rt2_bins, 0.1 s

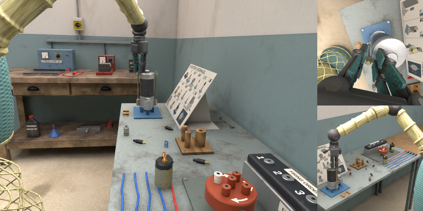R 789 -7 244, 1 1 -100, 53 -85 0, 21. Base. Camera 242 -1064 392, 52 81 -29, 85 -53 3

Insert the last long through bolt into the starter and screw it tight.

0 128 128 128 127 128 129 208 128 128 128
